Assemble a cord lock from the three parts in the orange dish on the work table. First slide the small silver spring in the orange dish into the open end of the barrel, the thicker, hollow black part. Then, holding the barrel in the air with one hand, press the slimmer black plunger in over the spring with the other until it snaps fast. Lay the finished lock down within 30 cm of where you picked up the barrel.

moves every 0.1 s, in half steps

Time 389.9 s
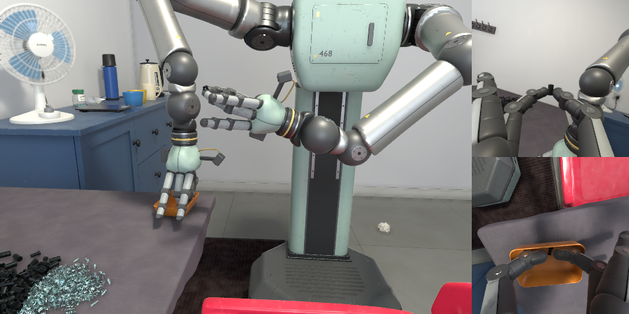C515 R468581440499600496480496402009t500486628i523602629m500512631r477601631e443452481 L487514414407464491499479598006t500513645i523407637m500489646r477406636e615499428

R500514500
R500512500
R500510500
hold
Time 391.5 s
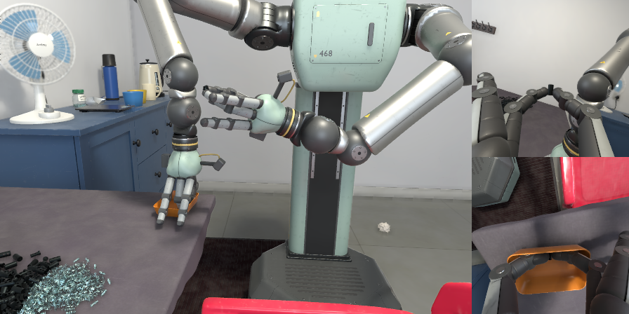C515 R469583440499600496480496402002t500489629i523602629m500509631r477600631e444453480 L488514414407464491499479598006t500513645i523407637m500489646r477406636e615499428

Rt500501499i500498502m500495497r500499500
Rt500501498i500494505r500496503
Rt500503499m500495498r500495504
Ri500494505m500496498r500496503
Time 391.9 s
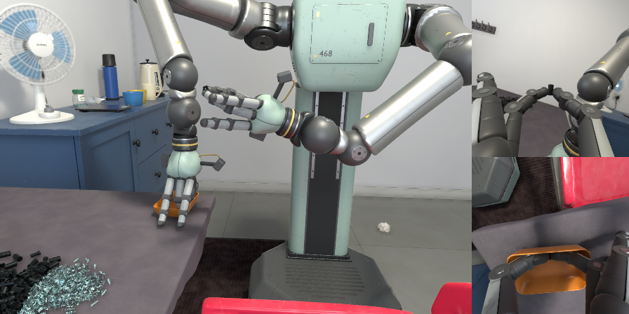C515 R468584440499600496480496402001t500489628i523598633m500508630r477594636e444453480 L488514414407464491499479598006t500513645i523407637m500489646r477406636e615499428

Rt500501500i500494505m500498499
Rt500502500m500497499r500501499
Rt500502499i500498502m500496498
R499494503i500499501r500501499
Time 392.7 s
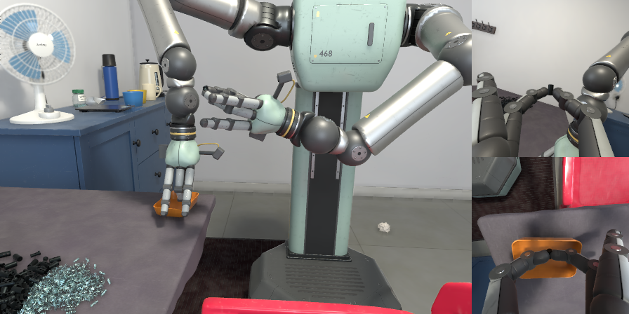C515 R467576440499600491497491400001t500489628i523592638m500508630r477590639e441449487 L487514414407464491499479598006t500513645i523407637m500489646r477406636e615499428

R477446503477412516500r500505496e477476588
R473448503475402524500i500503498e484474590
R473450503475402528500e496462582
R475448502474400535500t500502499i500501499m500497499e510444570
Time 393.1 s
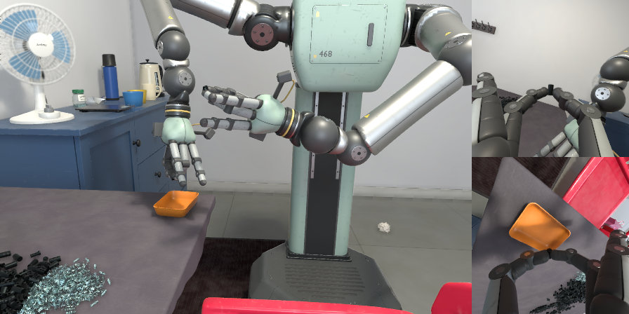C515 R463565440497596471564480426001t500489628i523595636m500508630r477591638e438443506 L487514414407464491499479598006t500513645i523407637m500489646r477406636e615499428

R475448502474400541500t500503499i500499500m500496498r500503498e520434557
R476450504477404547500i500498501r500502498e527434547
R476452504476408551500i500495503r500501499e528442545
R477450501478412555500t500503498i500493504m500495498e529450542
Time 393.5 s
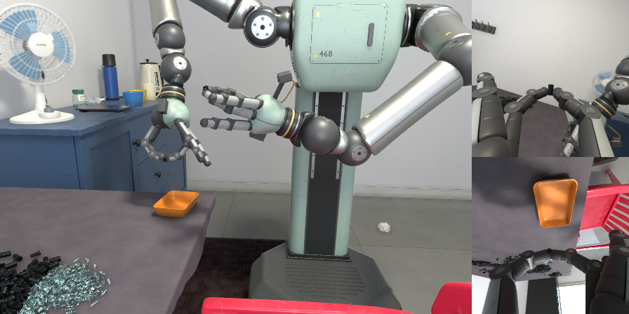C515 R458553439495587451600501491001t500489629i523593637m500508631r477592638e443430517 L488514414407464491499479598006t500513645i523407637m500489646r477406636e615499428

R478448499478416560500i500493504r500496503e525456539
R483440492477418564500i500493504r500495503e526460535
R490430482478418570500e528462534 L496502502
R498422475478420577500i500496502r500499501e528468534 L489498500
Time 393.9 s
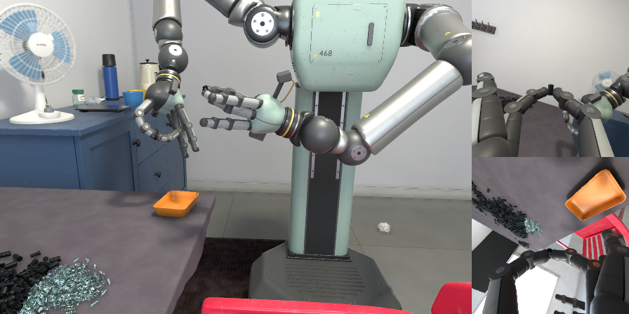C515 R455539436493574433575548545001t500489629i523585641m500507631r477588641e448422525 L487514414407464491499479598006t500513645i523407637m500489646r477406636e614499428

R500416470478426581500r500498501e527470532 L480494500
R501414467477432584500e525474528 L471490499
R500414465479434587500i500499501r500500499 L464488498
R500414465478440592500r500499500 L462488497
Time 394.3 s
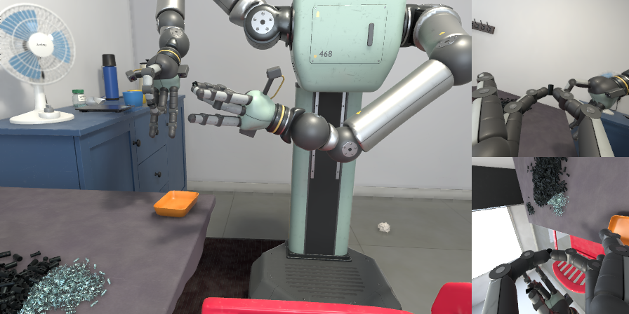C515 R455519428491556418502583556001t500489629i523583643m500507631r477586641e454416531 L481511414407464491499479598006t500513645i523407637m500489646r477406636e610499429

R503414466477446594500r500497501 L462488497
R501418467480454596500e499510539 L462486499
R503420466480460596500e493516535 L462486499
R508440468483468583500 L462488499
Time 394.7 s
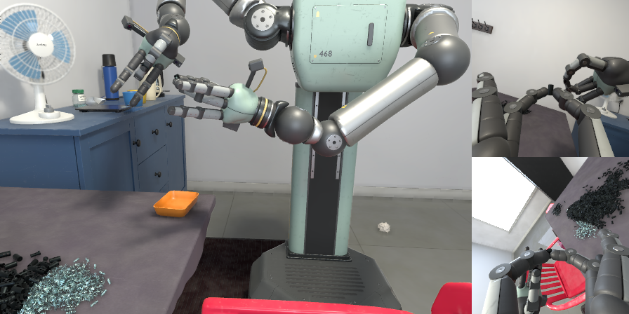C515 R455500420490536407429563532001t500489629i523582643m500507631r477583642e454418538 L473508413407464491499479598006t500513645i523407637m500489646r477406636e603499432

R515466470486478565500 L464488498
R522490471491486545500 L472492497
R528512473494492527500 L480494498
R524518481496496515500
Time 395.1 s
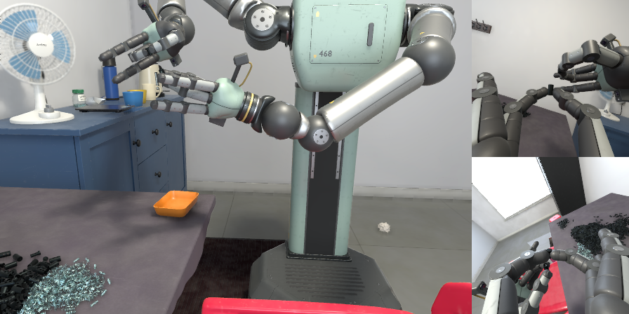C515 R460496413490526404408534519001t500489629i523582643m500507631r477583642e448424535 L467506412407464491499479598006t500513645i523407637m500489646r477406636e598499434

R517514488498498510500m500496498r500499501 L496500502
R509508496t500502499i500502499m500498499r500501500
R504504500i500505497r500504498
Ri500506496r500505497
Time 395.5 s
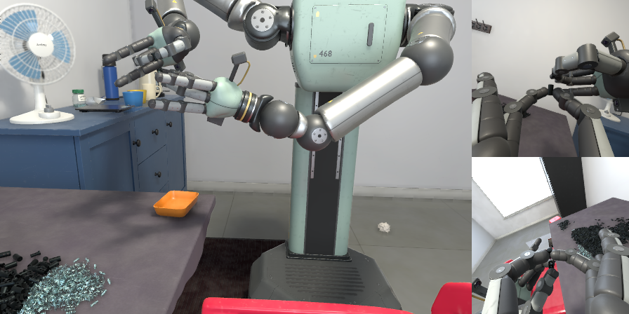C515 R462498412490525404406530518001t500489629i523583642m500508631r477584642e445428533 L466506412407464491499479598006t500513645i523407637m500489646r477406636e598499434

Ri500506497r500505497
Ri500504498r500504498
R501504502496500502500
R501506502494500502500
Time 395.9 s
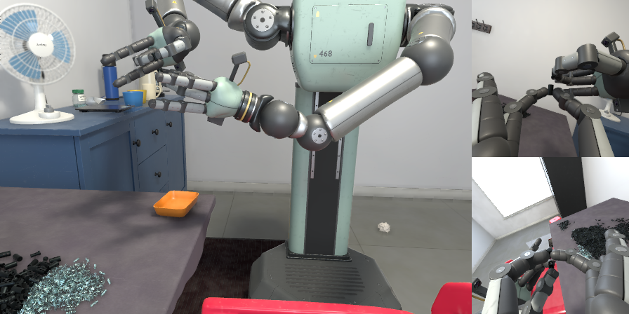C515 R462498412490524403406530517001t500489629i523590639m500508631r477590639e444430533 L467506412407464491499479598006t500513645i523407637m500489646r477406636e598499434

R501510502493502503500
R503512501492502506500i500501499r500501499 L499502503
R503510501493502503500
R501508502
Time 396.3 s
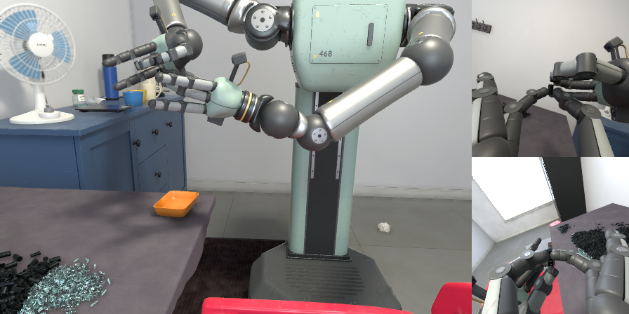C515 R463500411488519402406528517001t500489629i523590639m500508631r477590639e440437532 L466506412407464491499479598006t500513645i523407637m500489646r477406636e598499434

R502506504498500501500
hold
R501502502
hold
hold
